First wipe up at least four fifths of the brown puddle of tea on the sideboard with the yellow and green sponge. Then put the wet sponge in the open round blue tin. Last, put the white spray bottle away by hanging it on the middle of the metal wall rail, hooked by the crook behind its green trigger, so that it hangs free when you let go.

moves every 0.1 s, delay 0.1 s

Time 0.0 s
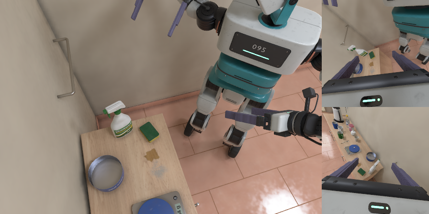C559 R492633409458561433410482540128e499638510 L568669345446565554584542533128e663671320

hold
R500505499500499500500
R499512496501497500497
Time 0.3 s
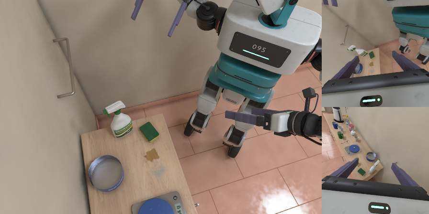C559 R492633409458561433410482539128e499638510 L568669345446565554584542533128e663671320

R498522493501495499500
R498532491502493498500e502521506
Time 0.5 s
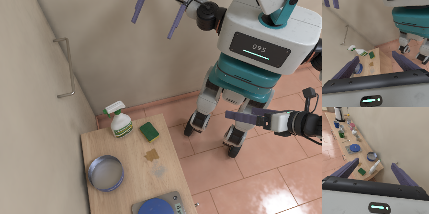C559 R492635409460562432409481537125e497641509 L569669346446565554584542533128e663671320

R498540488503490499500e514517516
R498546487503489499500e519514518
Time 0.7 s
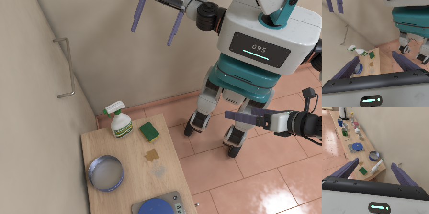C559 R491644406466564431406482530125e497645510 L568669345446565554584542533128e663672320

R498549487503489498495
R498550487503489498500
